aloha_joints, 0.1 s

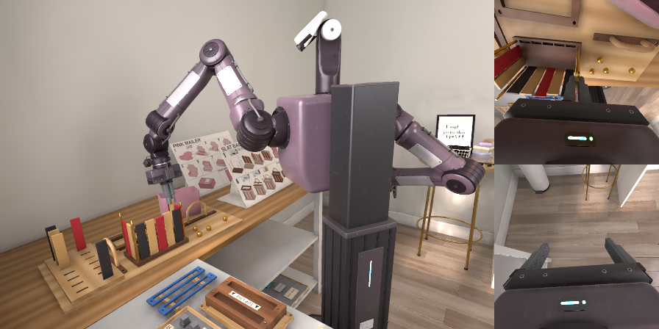R joints -49 31 12 126 25 -60 51, 322 -478 -6, 40 -55 -73, -81 -59 0, 110. L joints 140 7 122 118 33 41 -8, 272 484 155, -19 -10 -98, 47 -88 0, 5. Torso joints 663. Base. Camera -721 499 542, 92 -28 -27, -31 -95 -6
[2.441, 0.120, 2.128, 2.062, 0.570, 0.708, -0.131, 0.04, -0.856, 0.544, 0.208, 2.203, 0.432, -1.051, 0.886, 1.00, 0.663, 0.000, 0.000, 0.000]

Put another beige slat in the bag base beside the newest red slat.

[2.428, 0.127, 2.137, 2.065, 0.567, 0.690, -0.131, 0.00, -0.856, 0.544, 0.208, 2.203, 0.432, -1.051, 0.886, 1.00, 0.663, 0.000, 0.000, 0.000]
